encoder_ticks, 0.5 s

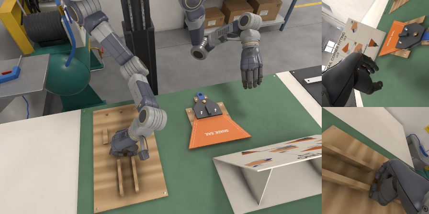R joints -35 53 38 53 -67 -106 99, 552 -159 -4, 1 -1 -100, -18 -98 0, 4, tips 18 33 106, 18 60 108, 7 43 74, -10 40 66, -21 39 60. L joints 89 21 -43 120 54 -92 -56, 400 377 96, 33 18 -93, -83 52 -20, 30, tips 15 -24 125, 21 -69 126, 4 -69 125, -12 -70 122, -27 -72 109. Torso joints 626. Base. Camera 909 -79 699, -61 11 -78, 22 98 -3
1645,2653,2476,2648,1289,842,3171,4,18,33,106,18,60,108,7,43,74,-10,40,66,-21,39,60,3056,2281,1561,3412,2665,1000,1409,30,15,-24,125,21,-69,126,4,-69,125,-12,-70,122,-27,-72,109,626,0,0,2048

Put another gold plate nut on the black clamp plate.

1646,2653,2477,2642,1291,845,3173,0,19,47,99,21,45,100,7,43,71,-10,40,63,-20,39,57,3055,2282,1561,3412,2664,1001,1410,30,15,-24,125,21,-69,126,4,-69,126,-12,-70,122,-27,-72,109,626,0,0,2048
